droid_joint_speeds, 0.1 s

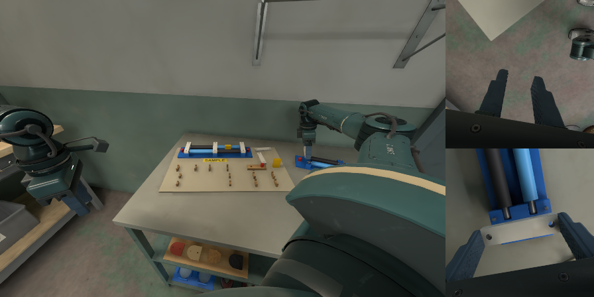R joints 79 87 -86 54 -98 90 118, 281 -742 876, -21 -12 -97, -49 87 0, 89. L joints 120 15 -120 86 -59 73 139, 486 58 970, 0 1 -100, -99 16 0, 30. Torso joints 340. Base. Head -40 34. Camera 97 -57 1286, 63 -53 -56, -65 -76 0

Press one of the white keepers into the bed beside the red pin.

[0.00, 0.01, 0.00, 0.01, 0.00, 0.00, 0.00, 0.28, 0.00, 0.00, 0.00, 0.01, 0.00, 0.00, 0.00, 0.72, 0.000, 0.000, 0.000, 0.00, 0.00, 0.00]
